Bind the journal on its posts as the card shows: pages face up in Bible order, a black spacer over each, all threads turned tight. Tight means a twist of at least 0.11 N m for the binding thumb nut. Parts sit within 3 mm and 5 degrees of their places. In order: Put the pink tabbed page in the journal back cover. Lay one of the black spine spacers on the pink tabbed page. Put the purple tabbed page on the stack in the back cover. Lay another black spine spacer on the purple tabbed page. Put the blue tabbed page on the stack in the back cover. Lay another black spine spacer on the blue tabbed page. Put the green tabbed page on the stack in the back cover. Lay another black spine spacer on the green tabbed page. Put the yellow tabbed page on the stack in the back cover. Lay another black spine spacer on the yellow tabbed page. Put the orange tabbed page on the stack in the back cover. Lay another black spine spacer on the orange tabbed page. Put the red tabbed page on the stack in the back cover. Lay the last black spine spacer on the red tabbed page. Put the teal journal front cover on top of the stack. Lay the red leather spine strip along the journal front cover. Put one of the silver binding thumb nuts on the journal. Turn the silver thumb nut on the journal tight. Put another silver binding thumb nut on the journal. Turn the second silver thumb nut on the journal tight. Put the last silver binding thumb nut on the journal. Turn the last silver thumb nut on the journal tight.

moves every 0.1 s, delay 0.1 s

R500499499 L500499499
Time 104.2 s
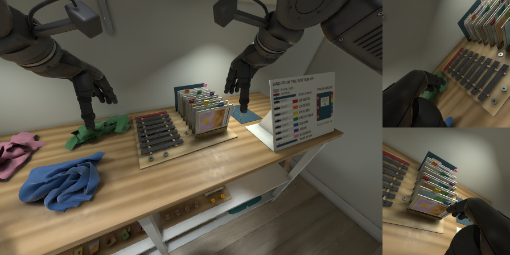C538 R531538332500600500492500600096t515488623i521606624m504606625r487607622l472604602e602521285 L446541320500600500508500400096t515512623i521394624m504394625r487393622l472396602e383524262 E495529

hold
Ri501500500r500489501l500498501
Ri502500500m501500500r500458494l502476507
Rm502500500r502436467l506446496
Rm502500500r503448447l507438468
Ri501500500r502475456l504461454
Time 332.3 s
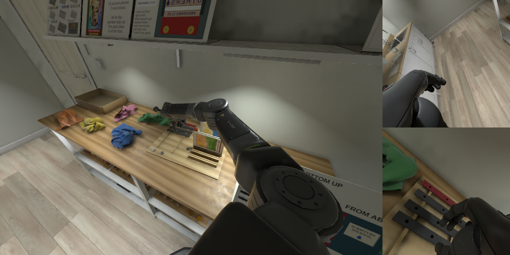C538 R477641423500600499542501591028t515525624i524568625m506569625r490541566l478539559e523568351 L382570216500600500596500471096t515512623i521394624m504394625r487393622l472396602e397554137 E457539

R500506500
hold
hold
hold
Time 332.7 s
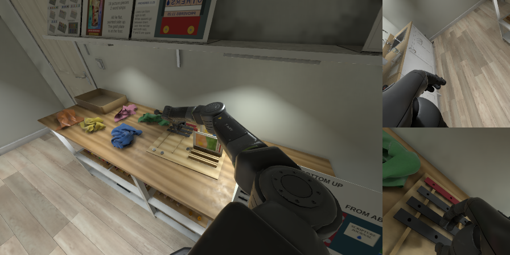C538 R477643423500600500541500591028t515525624i524568625m506569625r490541566l478539559e523569350 L382570216500600500596500471096t515512623i521394624m504394625r487393622l472396602e397554137 E457539

hold
R500504499
R499508498
R499511498
R499509498
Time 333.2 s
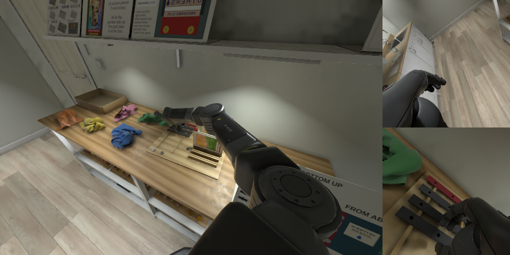C538 R477646423500600500541500591028t515525624i524568625m506569625r490541566l478539559e522570350 L382570216500600500596500471096t515512623i521394624m504394625r487393622l472396602e397554137 E457539

R499505498
R499501497
R499499496
R499499495
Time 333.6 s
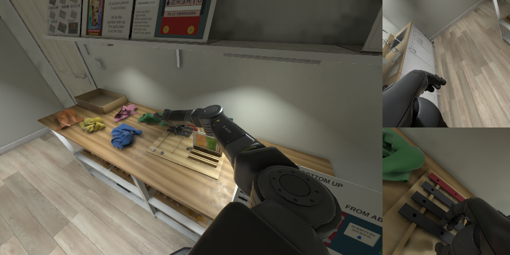C538 R476648422500600500541500591028t515525624i524568625m506569625r490541566l478539559e521571350 L382570216500600500596500471096t515512623i521394624m504394625r487393622l472396602e397554137 E457539

R499499495
R499499496
hold
hold
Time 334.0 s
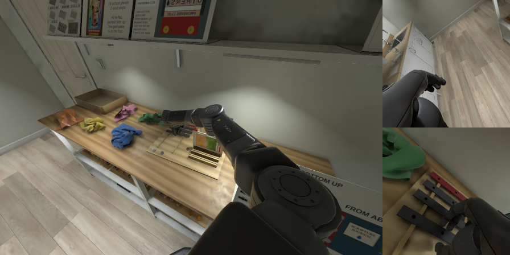C538 R475648420500600500541500591028t515525624i524568625m506569625r490541566l478539559e522571350 L382570216500600500596500471096t515512623i521394624m504394625r487393622l472396602e397554137 E457539

R501501500
R501503501
R502504502
R502503502m501500501
R501501501
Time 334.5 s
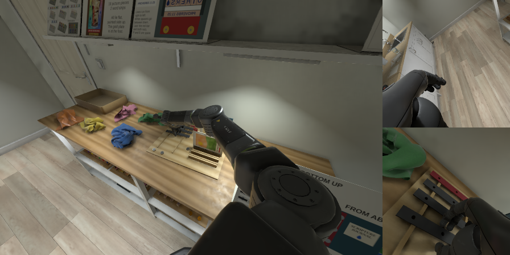C538 R476649421500600500541500591028t515525624i524568625m506569625r490541566l478539559e522572350 L382570216500600500596500471096t515512623i521394624m504394625r487393622l472396602e397554137 E457539

R500500500
hold
Rt500504500i500495500m500494500
hold
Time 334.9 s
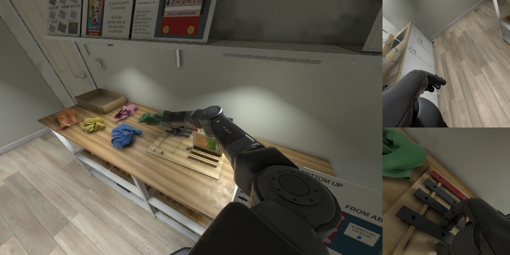C538 R476649421500600500541500591027t515526624i524567625m507568626r490541566l478539559e521572349 L382570216500600500596500471096t515512623i521394624m504394625r487393622l472396602e397554137 E457539

Rt500504500i500495500m500494499
Rt500504500i500495500m500494499
Rt500499500i500495500m500499500
Rt500501500i500499500m499499500
